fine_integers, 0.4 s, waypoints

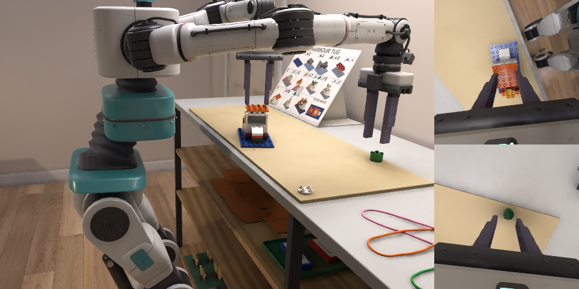R 611 -327 936, -1 0 -100, 14 -99 -1, 45. L 381 -76 992, 0 0 -100, -96 29 0, 46. Base. Camera -67 -1140 1204, 28 91 -29, 96 -29 1
61067,-32687,93611,-31287,-2176,188,4549,38062,-7574,99211,18707,-25212,-40,4552,0,0,0

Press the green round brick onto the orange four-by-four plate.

61160,-32800,93525,-31299,-2230,142,4549,38050,-7554,99233,18684,-25208,-15,7152,-12,-4,-1
